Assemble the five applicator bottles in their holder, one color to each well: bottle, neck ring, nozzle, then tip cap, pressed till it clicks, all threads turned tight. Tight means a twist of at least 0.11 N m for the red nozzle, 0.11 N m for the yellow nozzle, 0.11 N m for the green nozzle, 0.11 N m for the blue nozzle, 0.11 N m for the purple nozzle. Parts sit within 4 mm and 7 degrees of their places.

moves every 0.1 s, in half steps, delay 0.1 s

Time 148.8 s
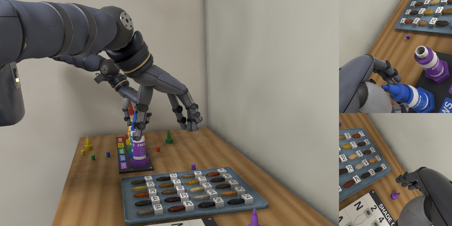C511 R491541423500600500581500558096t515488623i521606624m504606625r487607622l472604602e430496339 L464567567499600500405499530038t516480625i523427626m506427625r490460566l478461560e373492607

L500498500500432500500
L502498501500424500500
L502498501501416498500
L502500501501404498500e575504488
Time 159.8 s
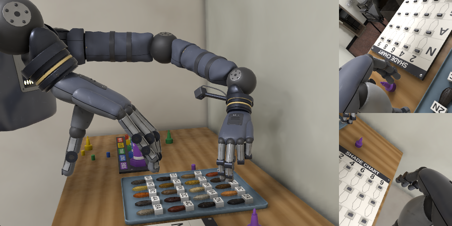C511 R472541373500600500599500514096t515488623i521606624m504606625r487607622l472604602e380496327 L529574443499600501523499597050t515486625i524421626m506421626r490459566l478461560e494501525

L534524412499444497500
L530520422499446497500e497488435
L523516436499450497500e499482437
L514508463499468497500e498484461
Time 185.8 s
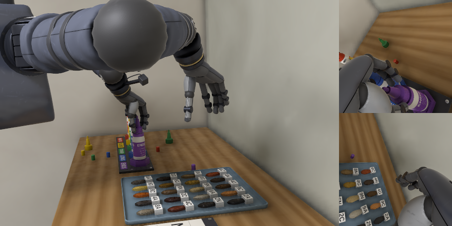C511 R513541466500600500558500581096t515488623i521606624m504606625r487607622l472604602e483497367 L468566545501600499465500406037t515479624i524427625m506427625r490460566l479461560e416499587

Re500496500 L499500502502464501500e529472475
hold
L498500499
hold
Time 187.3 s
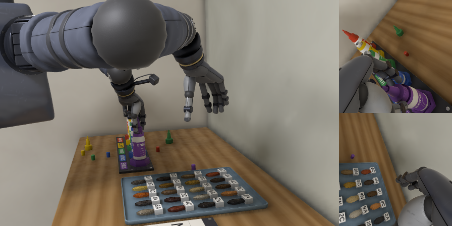C511 R513541466500600500558500581096t515488623i521606624m504606625r487607622l472604602e483496367 L467566545500600500480500402029t515475624i524432625m506431625r490460566l479461560e420496584

Lt500498500m500504500
Lt500501500i499500500m500505500
Lt501494498i499502499m500501499l500500499
Lt502485496i499505498m500503498r500500497l500500498
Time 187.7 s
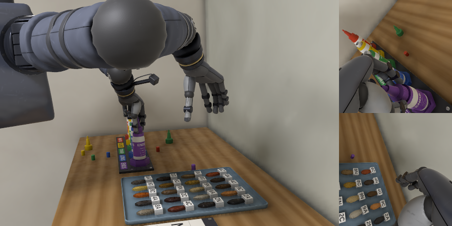C511 R513541466500600500558500581096t515488623i521606624m504606625r487607622l472604602e483496367 L467566545500600500480500402027t515476625i524434625m506434625r490460566l479461560e420496584

Lt502480495i499508498m500505498l501500497
Lt501486496i499507498m500505498r500500497
L500500500500526500500m500506498r500500497l501499497
L500500500500570500500i499508498r500500497e463472529
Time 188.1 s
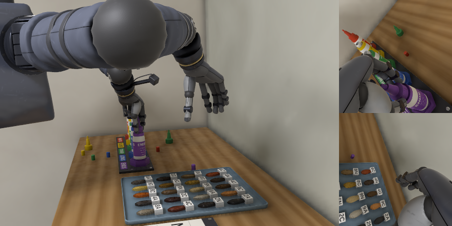C511 R513541466500600500558500581096t515488623i521606624m504606625r487607622l472604602e483496367 L468566545500600500478500402023t515472624i524433625m506433625r490460563l479461557e419495585

L499500502500598500500t500487497r500500497l500500498
L497500501500606500500t500485496i499508498m500506498r500500497l500500498e421466553
L497500501498606499500t501483496i499509498m500507498l500500498
L498500499497608501500t501482494i498510497m499508497r500499497l500499498e413474541
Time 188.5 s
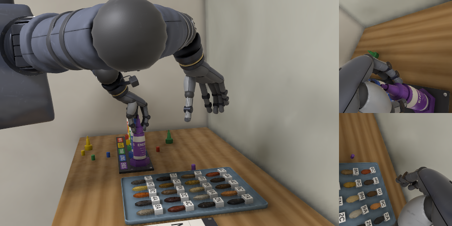C511 R513541466500600500558500581096t515488623i521606624m504606625r487607622l472604602e483496367 L468566545500600500420500440023t515472624i524434625m506433625r490460559l479460554e404488594

L500502500500608500500l500499498
L500502500500606500500e442458518
L499500502498584499500t501482495r500499499l500499499
L501500503498552499500
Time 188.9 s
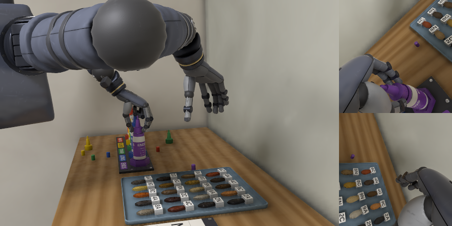C511 R513541466500600500558500581096t515488623i521606624m504606625r487607622l472604602e483496367 L467566545499600501401499512023t515472624i523434625m505434624r490460557l478459552e392480599

L502500501498530499500
L500500500498522499500t500482495r499498499
L500500500500520500500
L500500500500522500500e519460479
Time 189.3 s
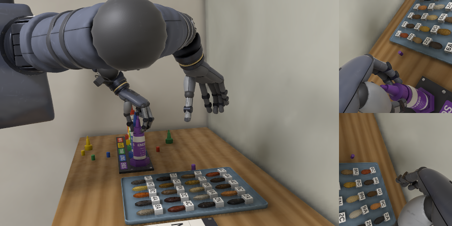C511 R513541466500600500558500581096t515488623i521606624m504606625r487607622l472604602e483496367 L467566545500600500406500535023t515472624i523434625m505434624r490458556l478459551e393475597

L500500500499522502500
L500500500499522502500
L501500503500520500500e523464475
L503500503501520498500e498508506
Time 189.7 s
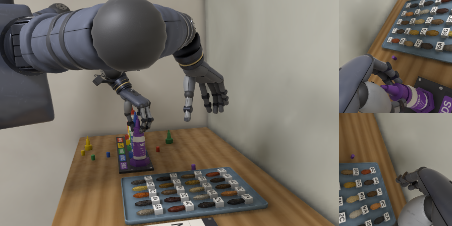C511 R513541466500600500558500581096t515488623i521606624m504606625r487607622l472604602e483497367 L467566545499600500414500550023t515472624i523434625m505434624r490457556l478459551e398465591

L500502500501530498500
L498502499500542500500e455612555
L497500503499546502500e464614542
L499500502500548500500e477598525
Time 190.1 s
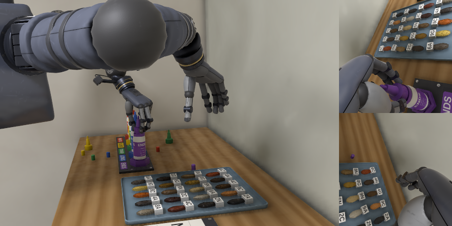C511 R513541466500600500558500581096t515488623i521606624m504606625r487607622l472604602e483496367 L468566545500600500428500569023t515472624i523434625m505434624r490457556l478459551e392483599

L501500498501556498500e496586511
L500502500500578500500
L500502500500598500500
L500502500500606500500
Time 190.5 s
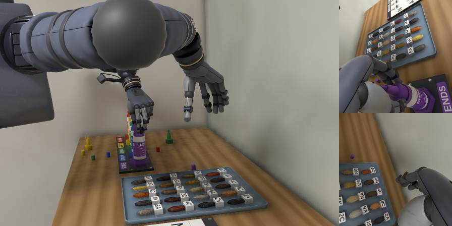C511 R513541466500600500558500581096t515488623i521606624m504606625r487607622l472604602e483496367 L467567545500600500470500595023t515472624i523434625m505434624r490457556l478459551e396499599

L500502500500608500500e582516459
L500500500500608500500
L501500498502608501500e586502445
L500502500503608499500e581486441
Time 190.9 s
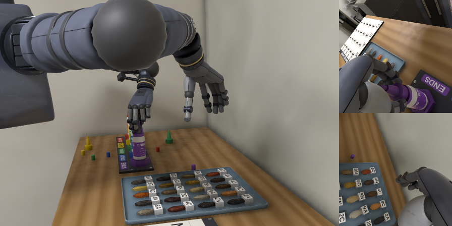C511 R513541466500600500558500581096t515488623i521606624m504606625r487607622l472604602e483497367 L467567545500600499547501588023t515472624i523434625m505434624r490457556l478459551e413502589

Re500496500 L500500500503602499500
L500502500503590499500t499482495m501507498e552482454
L499502502504578500500
L501500503504564500500
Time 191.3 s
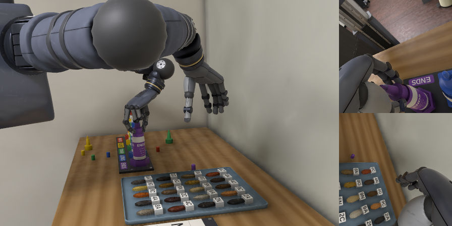C511 R513541466500600500558500581096t515488623i521606624m504606625r487607622l472604602e483497367 L467567544500600499593500537023t515472624i523434625m506434625r490457556l478459551e424499580

L499500502502550501500
L499500502502538501500e515486484
L499500502502526501500t494482494
hold
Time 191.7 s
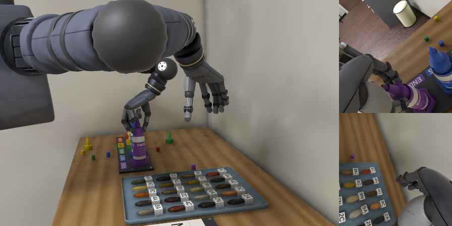C511 R513541466500600500558500581096t515488623i521606624m504606625r487607622l472604602e483497367 L468567544500600500600500504022t520472624i523433625m506435624r490457556l478459551e428497576

L499500504500504500500t491482494m500505498
hold
hold
L499502502t494489497i500506499m501503499
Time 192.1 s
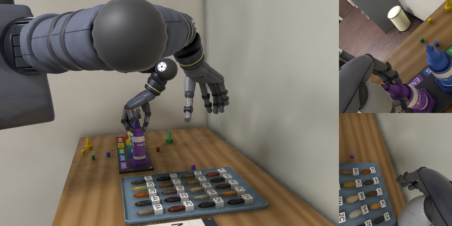C511 R513541466500600500558500581096t515488623i521606624m504606625r487607622l472604602e483497367 L468567545500600500600500501022t519472624i523433625m505435624r490457556l478459551e427497576

Lt499498500i500501500m500501500
Lt500501500i500499500m500499500
Lt500503500i500498500m500497500
L499498502t499503500i500496500m500496500
L499488502500496500500t499507500i500494500m501493500r500501501l500501501
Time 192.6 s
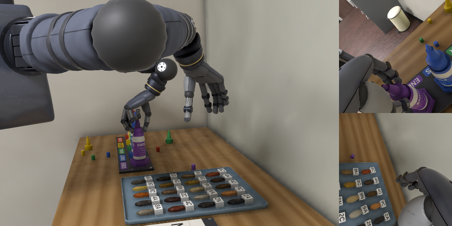C511 R513541466500600500558500581096t515488623i521606624m504606625r487607622l472604602e483497367 L467567545500600500600500501028t520475625i523431625m505432625r490457556l478459551e427497576

L497466501501470498500t497511500i500490500m501489500r500503503l500501504
L495448502501442498500t497509500r500502506l500501503
L482448508500428500500t497506500m500494501r500501504l501501506e452478546
L466460517499424502500t498502500i501499500r500500503e437482557
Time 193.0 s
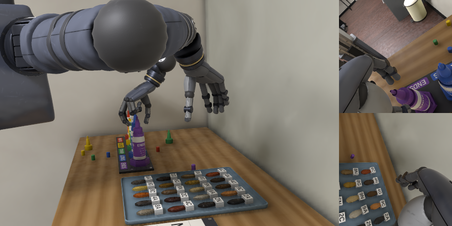C511 R513541466500600500558500581096t515488623i521606624m504606625r487607622l472604602e483497367 L466558546500600501593500536049t517485625i523421625m506422625r490460561l478460555e422494582

L444474528498424499500r500500502l501501504e410484570
L427488538498426499500r500500502e384492577
L414502546500426500500r500500502e367498573
L411510551500426500500r500500502e351502562
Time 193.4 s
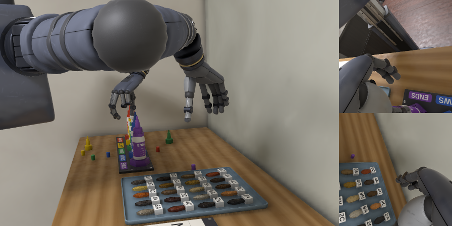C511 R513541466500600500558500581096t515488623i521606624m504606625r487607622l472604602e483496367 L452554553500600501560499580050t516486625i524421625m506421626r490460564l478461559e398491598

L412522556497426501500r500500502e349510547
L419526559497426501500t499500500e347510531
L423532565500426500500r500500501
L428534569500426500500
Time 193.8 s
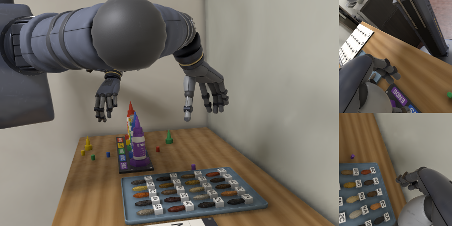C511 R513541466500600500558500581096t515488623i521606624m504606625r487607622l472604602e483496367 L434560566500600500508500600050t515486625i524421625m506421626r490460566l479461559e365494605

L435536573500426500500
L440538578500426500500
L446538580500426500500
L451540582500426500500
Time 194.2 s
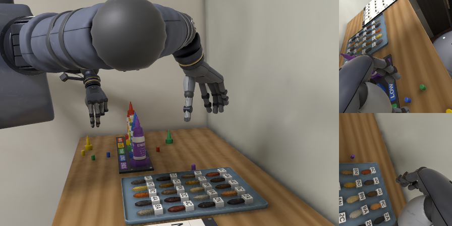C511 R513541466500600500558500581096t515488623i521606624m504606625r487607622l472604602e483496367 L421568582500600500454500589050t515486625i524421625m506421626r490460566l479461559e338498600

L457540584500426500500
L460540585502426501500
L466536577502426501500
L472530562500426500500
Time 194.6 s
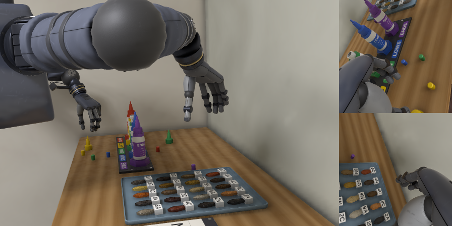C511 R513541466500600500558500581096t515488623i521606624m504606625r487607622l472604602e483496367 L412577600500600500414500551050t515486625i524421625m506421626r490460566l479461559e323499594

L484518535500430500500
L496506511502436501500
L501500498502440501500
L501498496500440500500
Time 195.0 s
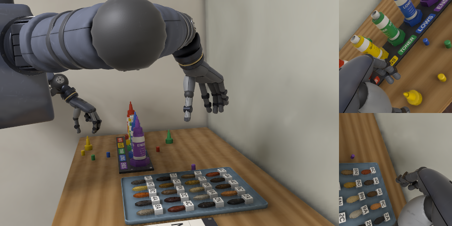C511 R513541466500600500558500581096t515488623i521606624m504606625r487607622l472604602e483496367 L410579605500600500400500504050t515486625i524421625m506421626r490460566l479461559e316499589

L501498498500442500500
L502498501500444500500
L500500500500442500500
L500502500500438500500
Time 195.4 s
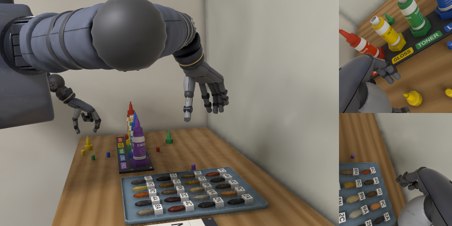C511 R513541466500600500558500581096t515488623i521606624m504606625r487607622l472604602e483496367 L410579604499600500407499462050t515486625i524421625m506421626r490460566l479461559e314498588

L502500501500436500500
L504498501503452499500
L501498503503478499500
hold
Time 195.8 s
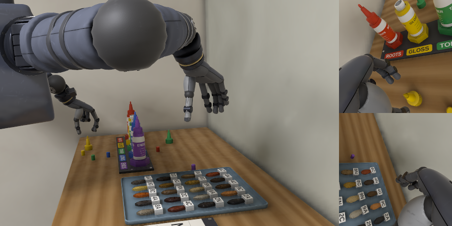C511 R513541466500600500558500581096t515488623i521606624m504606625r487607622l472604602e483496367 L410579605500600501425500434050t515486625i524421625m506421626r490460566l479461559e317499590

hold
L500506500t500499500i500501500m500501500
L502542501t500495500i500505500m500505500
L501578503m500505500
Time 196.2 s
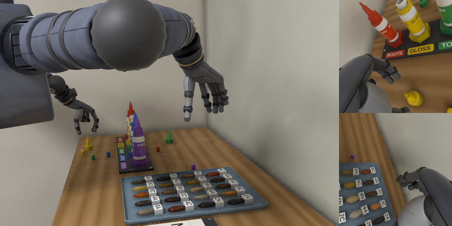C511 R513541466500600500558500581096t515488623i521606624m504606625r487607622l472604602e483496367 L410582605500600500425500434047t515485625i524423625m506422626r490460566l479461559e318499591

L499576502t500495500i500505500m500505500
L500554500t500495500i500505500m500506500
L500530500t500495500i500505500m500506500
L498516499500500500500t500495500i500505500m500506500
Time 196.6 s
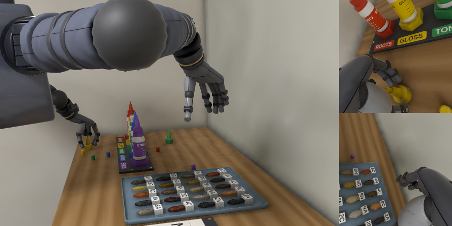C511 R513541466500600500558500581096t515488623i521606624m504606625r487607622l472604602e483496367 L410595605500600500425500434034t515478625i524429625m506430626r490460566l479461559e324502594

Lt500495500i500505500m500506500
L500504500t500494500i500505500m500506500
L500502500t500494500i500505500m500506500
Lt500497499i500501500m500501499
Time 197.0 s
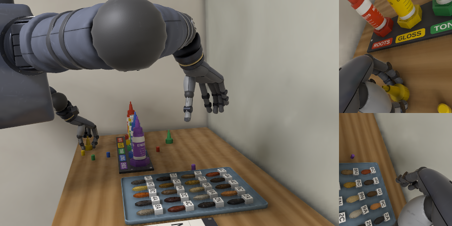C511 R513541466500600500558500581096t515488623i521606624m504606625r487607622l472604602e483496367 L410596605500600500425500434025t515475625i524435626m506436626r490460566l479461559e324503594

Lt501489497i499504499m500504498r500500499l500500499
Lt502480494i498508497m500508496r500500497l501500497
L502496501500496500500t502475492i498511496m500512495
L506470502500484500500t502477492r500500497l501499497
L514440501500470500500t502477492i498512496r500500497l501499497
